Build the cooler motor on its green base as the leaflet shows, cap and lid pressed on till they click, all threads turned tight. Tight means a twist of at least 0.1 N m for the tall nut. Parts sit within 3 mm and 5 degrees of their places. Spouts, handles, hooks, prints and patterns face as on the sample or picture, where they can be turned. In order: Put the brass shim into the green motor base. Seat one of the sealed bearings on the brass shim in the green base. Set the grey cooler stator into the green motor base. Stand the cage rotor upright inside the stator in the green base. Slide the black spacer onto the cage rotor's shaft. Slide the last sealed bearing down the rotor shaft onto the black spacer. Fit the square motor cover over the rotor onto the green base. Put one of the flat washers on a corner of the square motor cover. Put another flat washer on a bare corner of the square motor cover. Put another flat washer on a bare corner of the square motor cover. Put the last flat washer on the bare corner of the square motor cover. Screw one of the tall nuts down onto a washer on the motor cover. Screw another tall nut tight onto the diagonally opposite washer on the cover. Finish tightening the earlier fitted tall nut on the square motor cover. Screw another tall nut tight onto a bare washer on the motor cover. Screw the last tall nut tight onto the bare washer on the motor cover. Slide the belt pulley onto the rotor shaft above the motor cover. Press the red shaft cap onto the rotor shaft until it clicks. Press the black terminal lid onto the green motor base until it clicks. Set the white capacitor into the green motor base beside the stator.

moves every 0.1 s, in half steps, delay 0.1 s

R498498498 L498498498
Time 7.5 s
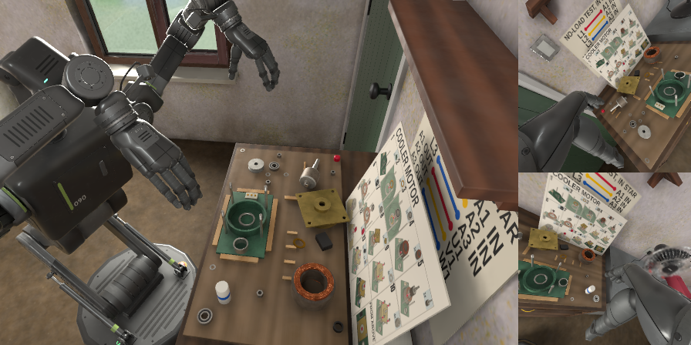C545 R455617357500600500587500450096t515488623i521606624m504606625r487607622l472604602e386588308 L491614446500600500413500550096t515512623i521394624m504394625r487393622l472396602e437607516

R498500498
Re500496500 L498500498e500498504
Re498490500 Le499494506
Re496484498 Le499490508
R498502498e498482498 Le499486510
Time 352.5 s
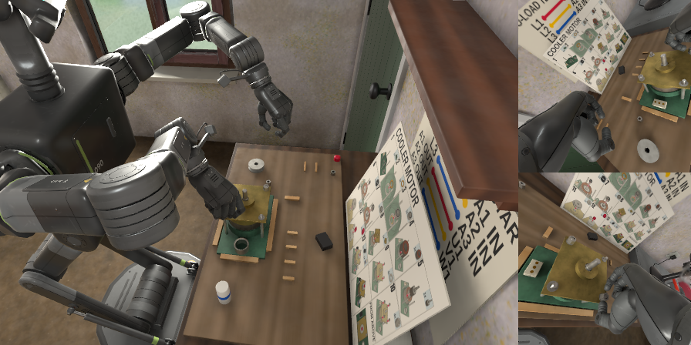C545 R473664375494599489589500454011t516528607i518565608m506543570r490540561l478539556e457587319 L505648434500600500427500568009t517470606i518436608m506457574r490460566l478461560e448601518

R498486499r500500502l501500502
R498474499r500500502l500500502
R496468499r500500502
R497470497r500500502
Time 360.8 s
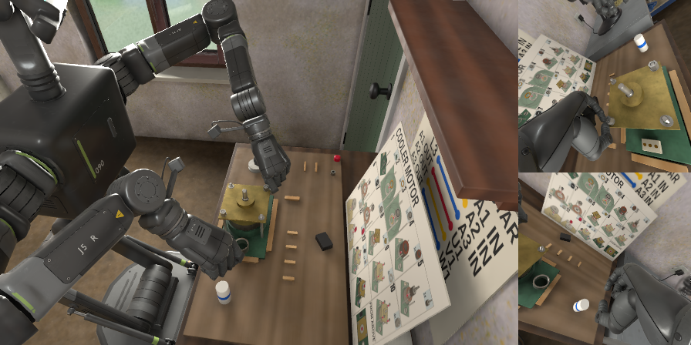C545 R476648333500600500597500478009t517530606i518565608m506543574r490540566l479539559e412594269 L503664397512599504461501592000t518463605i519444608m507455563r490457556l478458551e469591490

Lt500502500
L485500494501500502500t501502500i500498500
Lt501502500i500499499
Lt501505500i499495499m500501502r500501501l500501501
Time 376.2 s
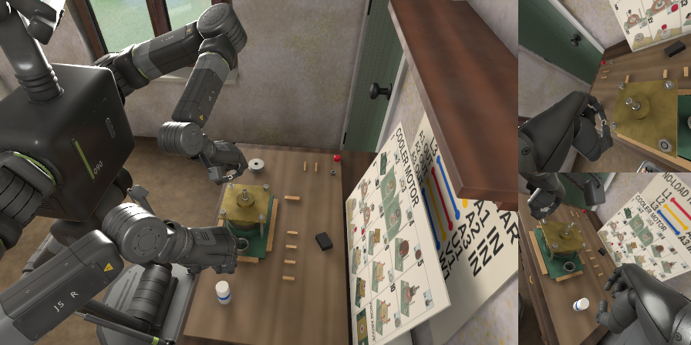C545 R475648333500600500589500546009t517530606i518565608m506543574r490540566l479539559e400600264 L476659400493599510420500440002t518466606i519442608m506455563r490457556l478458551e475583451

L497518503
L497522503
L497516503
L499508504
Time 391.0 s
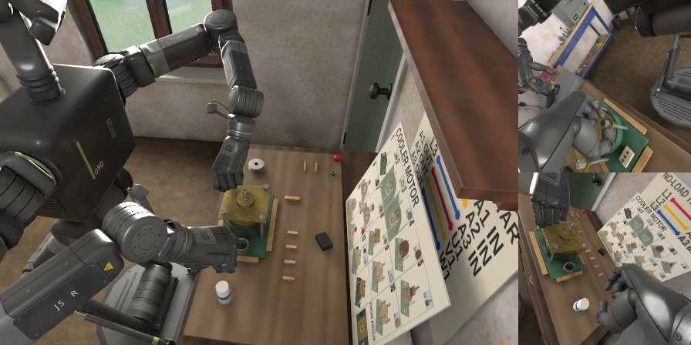C545 R475648333500600500589500546009t517530606i518565608m506543574r490540566l479539559e400600264 L477663398511599495545499590009t517470606i518436608m506457574r490459564l478460559e469601494

L499500502498430499500r500501501l500501501
L498498501500436500500
L498498501499438502500e495480494
L498498501500436500500e507528506
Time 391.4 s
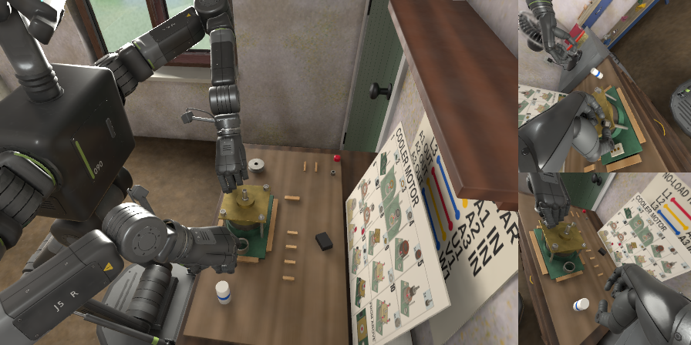C545 R475648333500600500589500546009t517530606i518565608m506543574r490540566l479539559e400600264 L477663399512599501498499600009t517470606i518436608m506457574r490460566l478461560e465587495

L501498502500430500500e516560503
L503498503500426500500e523568492
Re500500500 L504498501498412499500e533560466
L502496501499396498500
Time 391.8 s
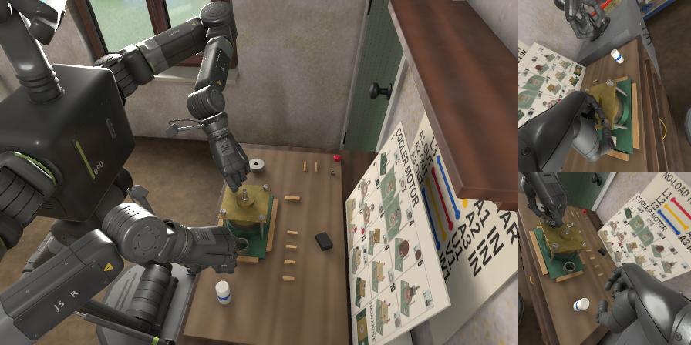C545 R475649333500600500589500546009t517530606i518565608m506543574r490540566l479539559e400600264 L477663399510599506458499591009t517470606i518436608m506457574r490460566l478461560e467596495

L500498500501384498500
L500498500500380500500e544484373
L498500501500378500500
L497498503502378499500e518456368
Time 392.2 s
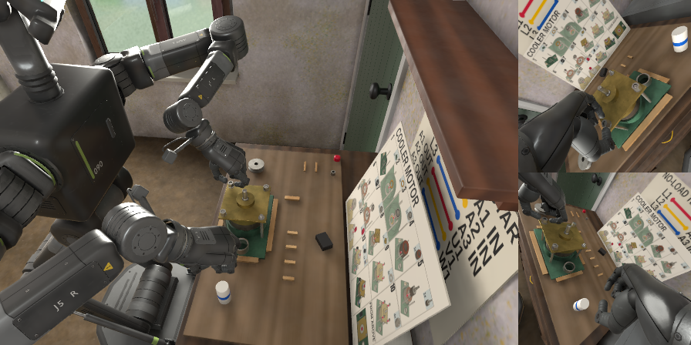C545 R475648333500600500589500546009t517530606i518565608m506543574r490540566l479539559e400600264 L477663399503599511404500528009t517470606i518436608m506457574r490460566l478461560e476599479

L496500505504382501500e500428373
L499496504502382499500e491434389
L496500505502382501500e485448410
L497498503502380501500e484460427
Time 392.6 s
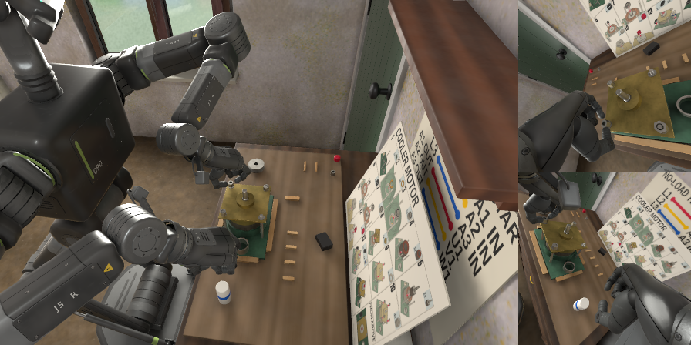C545 R475649332500600500589500546009t517530606i518565608m506543574r490540566l479539559e400600264 L476663400494599510414500450009t517470606i518436608m506457574r490460566l478461560e477589455

L499496504500394500500e483464445
L499498502500412500500e488480463
L499498502500446500500
L499498502500476500500
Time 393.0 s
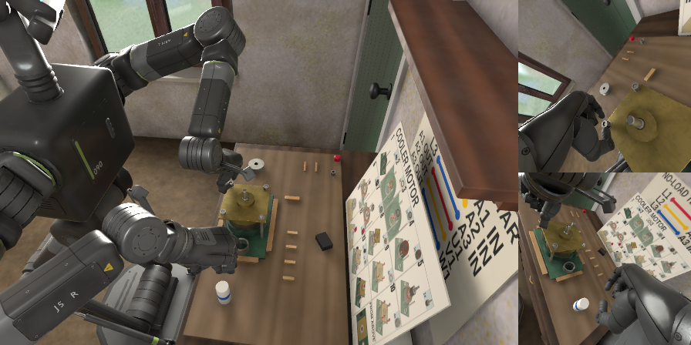C545 R475648332500600500589500546009t517530606i518565608m506543574r490540566l479539559e400600264 L476663400489599505460500409009t517470606i518436608m506457574r490460566l478461560e474583444

hold
L497498503
hold
Lt500496500i500504500
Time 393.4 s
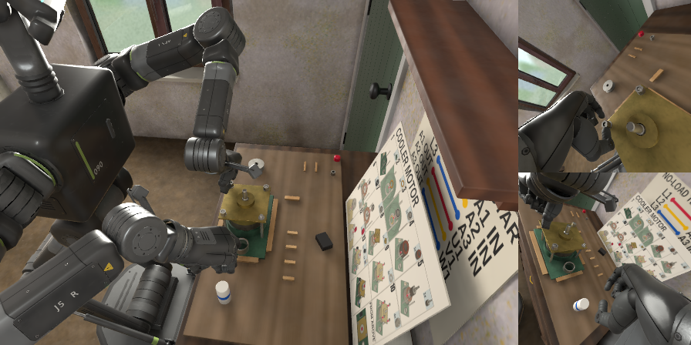C545 R475648333500600500589500546009t517530606i518565608m506543574r490540566l479539559e400600264 L476663400489599504470500405009t517470606i518436608m506457574r490460566l478461560e474583443

Lt500495500
Li500505500
Lt500502500i500505500
Li500505500
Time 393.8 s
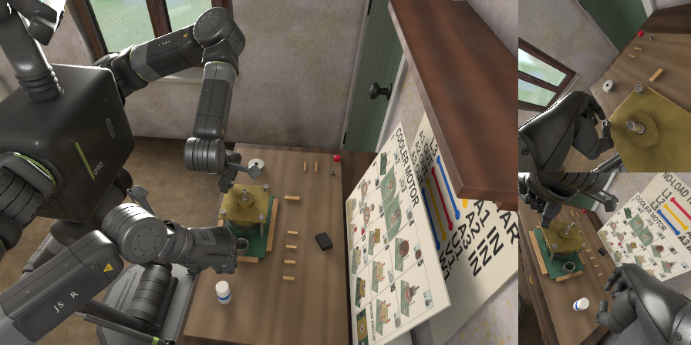C545 R475648332500600500589500546009t517530606i518565608m506543574r490540566l479539559e400600264 L476663399489599504469500405004t517467607i518440608m506457574r490460566l478461560e474583443

Li500505500
Lt500499499i500501499
Lt501495498i501503498m500500498r500499499l501500498
Lt501492497i501505496m500500497r500500497
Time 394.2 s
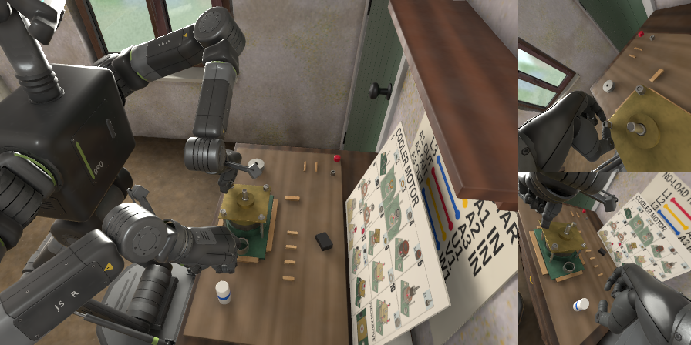C545 R475648333500600500589500546009t517530606i518565608m506543574r490540566l479539559e400600264 L476663400489599504469500405004t517469606i518443608m506457574r490460566l478461560e474583443

Li501506496m500500497l501499497
Lt500492497i501508496m500500497r500500497
Lt501493497m500500497r500500497l501499497
L499500502500510500500m500500497e497492497
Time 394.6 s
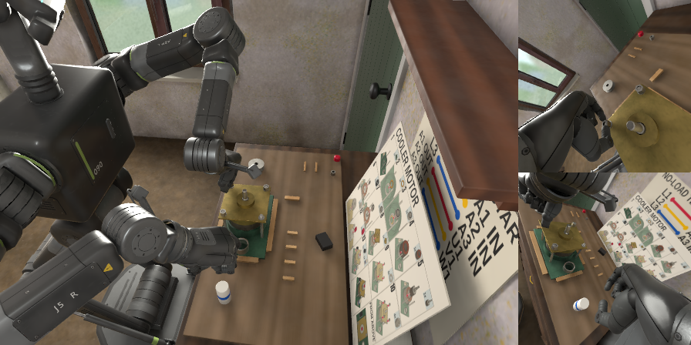C545 R475648332500600500589500546009t517530606i518565608m506543574r490540566l479539559e400600264 L476663399489599504469500405002t517467606i518443608m507457570r490460562l479460557e474583443

L501500502500536500500m500500497r500500497l500500498e496488501
L501500502500568500500m500500497r500499497l500500498
L501500502500594500500
L501500502500610500500m500500497r500499497l500499498e494476536
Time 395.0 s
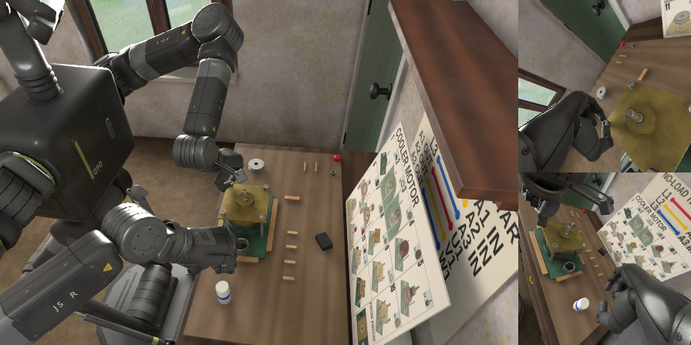C545 R475648333500600500589500546009t517530606i518565608m506543574r490540566l479539559e400600264 L476663400490599507442500419002t518467606i518443608m507457566r490459559l479460554e474581444

L501500502500616500500
L502500501500618500500e492480569
L500500500500618500500t500493496m500499499r500499499l500499499
L500500500500618500500e487494600
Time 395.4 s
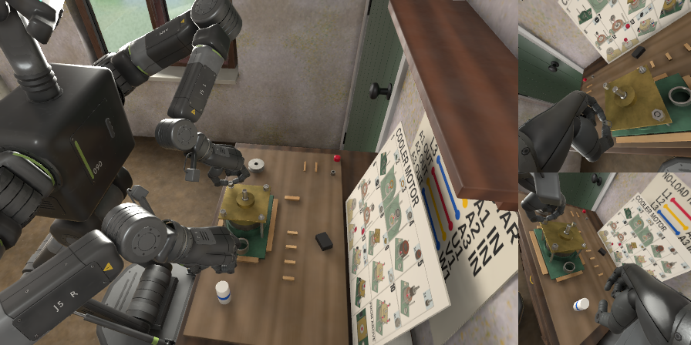C545 R475648333500600500589500546009t517530606i518565608m506543574r490540566l479539559e400600264 L477663400498599512401500485002t518467606i518443608m507456564r490459557l478459552e472576454

L498500499500618500500
L498500499500618500500m500499499r500499499e476508618
L498500499499618502500
L496500501500612500500e464496585
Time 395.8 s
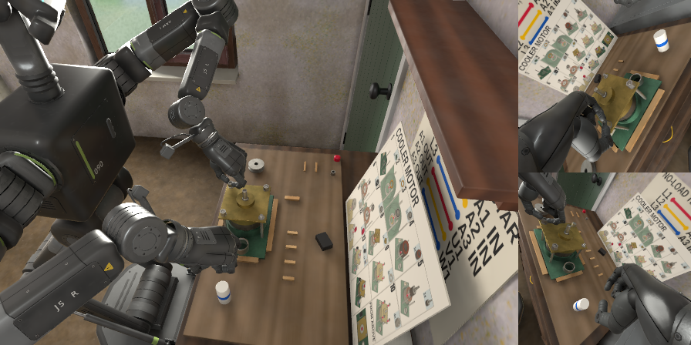C545 R475648333500600500589500546009t517530606i518565608m506543574r490540566l479539559e400600264 L477663399507599510421500562003t518466606i518442608m507455563r490458556l478458551e469576475

L496500501498590499500
L496500501500570500500
L493502502499560502500e478450483
L495502503499554502500e476432455
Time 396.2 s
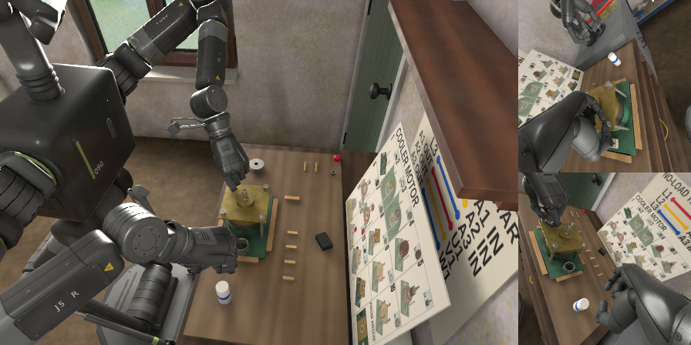C545 R475648333500600500589500546009t517530606i518565608m506543574r490540566l479539559e400600264 L477663399512599505465500594003t517466606i518442608m507455563r490457556l478458551e463574487

L497500503499542502500e484452462
L499500502500530500500
L498500501500528500500
L498500501500528500500
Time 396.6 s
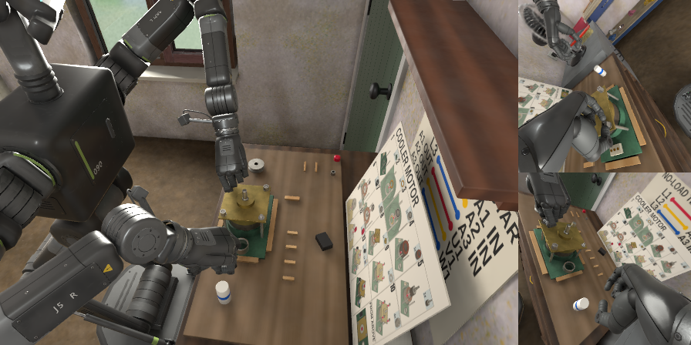C545 R475648332500600500589500546009t517530606i518565608m506543574r490540566l479539559e400600264 L477663398513599500498500600003t517466606i518442608m507455563r490457556l478458551e460567482

L498500501501528502500
L498500501501526502500e518570532
L498500501499526502500e515568527
L497500503500530500500e514568523
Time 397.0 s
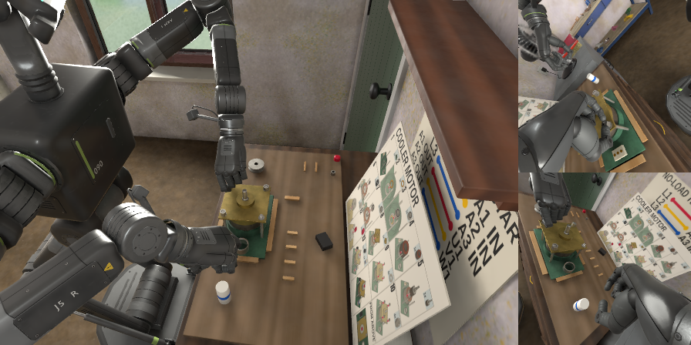C545 R475648333500600500589500546009t517530606i518565608m506543574r490540566l479539559e400600264 L477663398512599498515500599003t517466606i518442608m507455563r490457556l478458551e465581491

L496500501500552500500e522596517
L495500503502582501500
L497500503499604502500
L495500503499616502500
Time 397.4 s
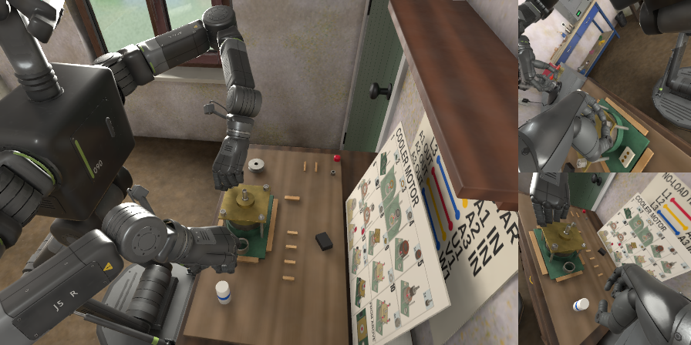C545 R475648333500600500589500546009t517530606i518565608m506543574r490540566l479539559e400600264 L477663398511599494556499583003t517466606i518442608m507455563r490457556l478458551e469598494

L495500503499608502500e537530425
L495500503500592500500
L495500503500564500500
L497500503500530500500
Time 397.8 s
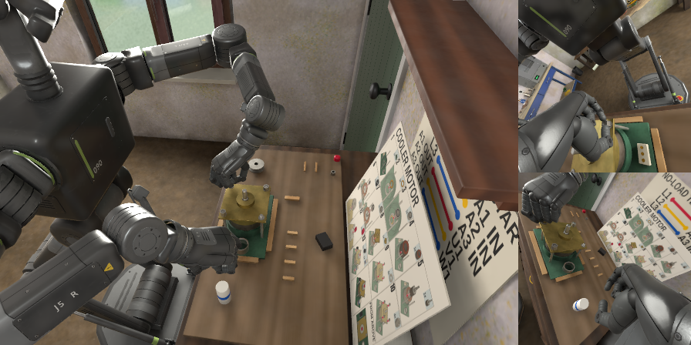C545 R475648332500600500589500546009t517530606i518565608m506543574r490540566l479539559e400599264 L476663398504599488594500534003t517466606i518442608m507455563r490457556l478458551e476605481

L497500503
hold
hold
Lt501496498i502507497
Lt500499499i500502499
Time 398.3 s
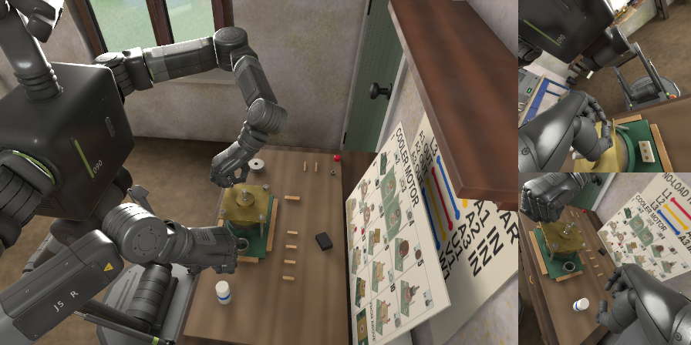C545 R475648333500600500589500546009t517530606i518565608m506543574r490540566l479539559e400599264 L476663398502599488598500521003t517466606i518442608m507455563r490457556l478458551e477606478

Lt500501500i500499500
Lt500502500i499498500
L497500503500500500500t500503500i499498500
Lt500503500i499497500
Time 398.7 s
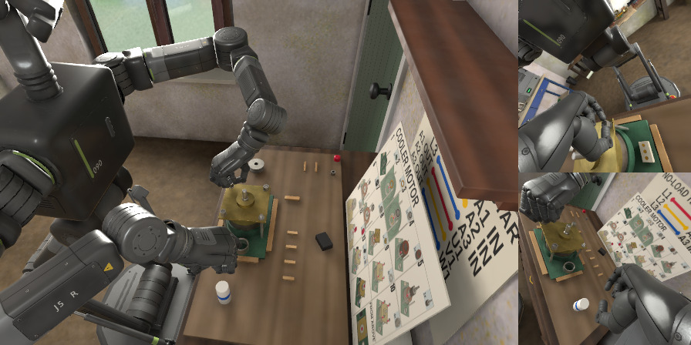C545 R475648333500600500589500546009t517530606i518565608m506543574r490540566l479539559e400599264 L476663398502599488598500521004t517467606i518441608m507455563r490457556l478458551e477606478

Lt500504501i499496500
Lt500502500i499495500m500501502r500501501l500501501
Lt501500500i500497500m500501505r500503503l500500503
Li500499499m500501506r500502506l501502505
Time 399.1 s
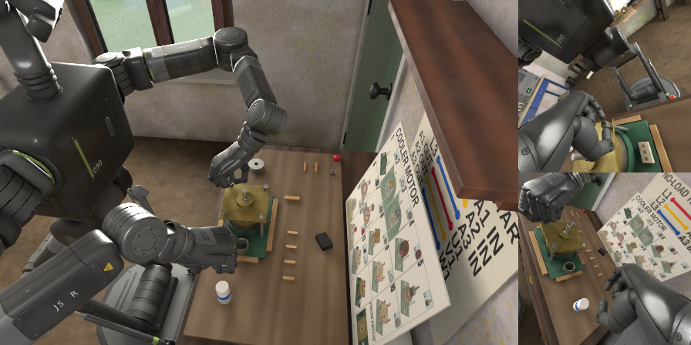C545 R475648333500600500589500546009t517530606i518565608m506543574r490540566l479539559e400599264 L476663398502599488598500521011t517472607i518437609m507455563r490458556l478458551e477606478

Lm500500506l500501503
Lm500500506r500500503l501502504
L499498502500494500500m500500505r500500502
L499498502500468500500r500500502l501501503
